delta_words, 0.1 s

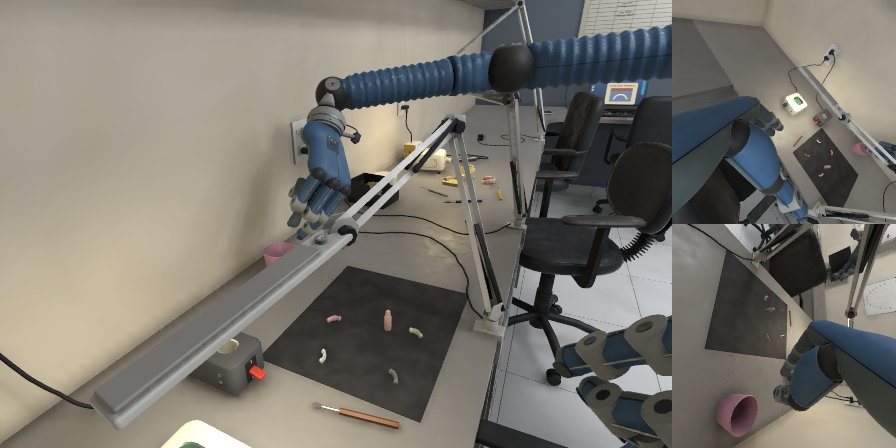R -94 352 793, -57 81 -15, 39 11 -91, 10, tips 27 49 198, 28 101 200, 11 70 119, -19 65 106. L 256 193 263, -15 59 79, 79 -41 46, 154, tips 26 17 196, 37 -167 198, 7 -168 200, -22 -169 194. Camera 505, -2 41 91, 100 4 0

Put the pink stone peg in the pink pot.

R right 37 near 34 tipnear 1 ccw 11 tipright 1 open 1t499500500i500500500m500500500r500500500 L right 0
